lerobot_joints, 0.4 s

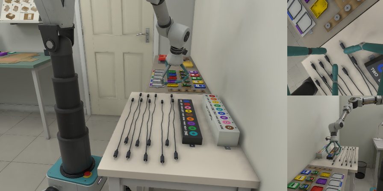R joints 89 -6 -129 79 116 -35 128, 484 217 71, -15 33 -93, 48 -80 -36, 47, tips 0 -30 168, 26 15 168, -26 15 167. Torso joints 514. Base. Camera 611 -817 426, -24 90 -38, 97 25 0
{"j1.pos": 89.1, "j2.pos": -6.4, "j3.pos": -128.9, "j4.pos": 79.3, "j5.pos": 116.4, "j6.pos": -34.9, "j7.pos": 128.5, "grip.pos": 27, "thumb_x.pos": 0.0, "thumb_y.pos": -29.8, "thumb_z.pos": 167.7, "index_x.pos": 25.8, "index_y.pos": 15.2, "index_z.pos": 167.8, "middle_x.pos": -25.6, "middle_y.pos": 14.9, "middle_z.pos": 167.4, "t1.pos": 514.0, "forward.pos": 0.0, "left.pos": 0.0, "turn_left.pos": 0.0}

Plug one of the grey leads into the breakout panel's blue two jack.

{"j1.pos": 85.6, "j2.pos": -8.6, "j3.pos": -133.6, "j4.pos": 77.6, "j5.pos": 106.8, "j6.pos": -27.6, "j7.pos": 153.7, "grip.pos": 27, "thumb_x.pos": 0.0, "thumb_y.pos": -30.0, "thumb_z.pos": 167.8, "index_x.pos": 25.8, "index_y.pos": 15.3, "index_z.pos": 167.7, "middle_x.pos": -25.8, "middle_y.pos": 15.3, "middle_z.pos": 167.3, "t1.pos": 513.9, "forward.pos": 0.0, "left.pos": -0.1, "turn_left.pos": 0.0}
